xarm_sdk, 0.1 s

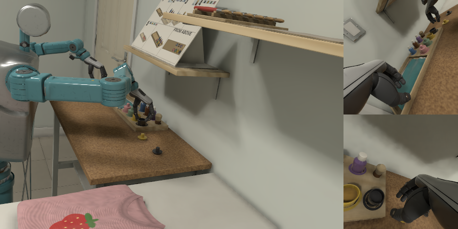R 602 -178 76, 0 0 -100, 82 -57 0, 30, tips 15 25 124, 21 69 126, 4 69 125. L 526 288 122, 15 -9 -98, -85 49 -18, 23, tips 15 -28 124, 21 -65 125, 4 -66 125. Base. Camera 13 -1403 563, 49 81 -32, 87 -47 15
right.set_servo_cartesian([602.2, -178.1, 76.4, -179.8, 0.1, 55.1])
right.set_gripper_position(262)
right.move_thumb(15.2, 24.5, 124.1)
right.move_index(21.2, 69.1, 125.7)
right.move_middle(4.2, 69.1, 124.8)
left.set_servo_cartesian([526.5, 288.2, 122.1, -169.8, 0.0, -120.0])
left.set_gripper_position(205)
left.move_thumb(15.1, -27.5, 124.5)
left.move_index(21.0, -65.4, 125.4)
left.move_middle(4.0, -65.9, 125.5)
base.move(0.0, 0.0, 0.0)

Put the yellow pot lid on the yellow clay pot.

right.set_servo_cartesian([590.9, -213.3, 64.1, -179.7, 0.3, 55.1])
right.move_thumb(15.1, 24.4, 123.9)
right.move_index(21.2, 69.3, 124.9)
right.move_middle(4.1, 69.7, 124.8)
left.set_servo_cartesian([526.5, 288.2, 121.9, -169.9, 0.0, -120.0])
left.set_gripper_position(204)
left.move_thumb(15.1, -27.3, 124.7)
left.move_index(21.1, -65.9, 125.3)
left.move_middle(4.3, -66.5, 125.5)
base.move(-0.1, 0.0, 0.0)
